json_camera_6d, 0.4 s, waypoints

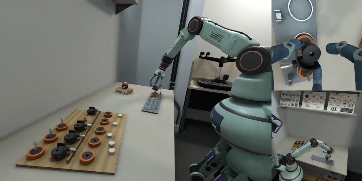R 159 -39 1152, -41 90 17, -66 -42 62, 53, tips 0 -39 147, 22 13 144, -33 20 147. Base. Camera 391, 9 -95 -29
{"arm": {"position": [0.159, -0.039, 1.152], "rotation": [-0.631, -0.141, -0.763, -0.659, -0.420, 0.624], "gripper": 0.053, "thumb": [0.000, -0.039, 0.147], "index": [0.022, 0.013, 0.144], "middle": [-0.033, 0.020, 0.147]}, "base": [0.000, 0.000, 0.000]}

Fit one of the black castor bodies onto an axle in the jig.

{"arm": {"position": [0.161, -0.024, 1.157], "rotation": [-0.634, -0.151, -0.758, -0.652, -0.423, 0.630], "gripper": 0.039, "thumb": [0.000, -0.031, 0.145], "index": [0.024, 0.014, 0.145], "middle": [-0.026, 0.011, 0.145]}, "base": [0.000, 0.000, 0.000]}
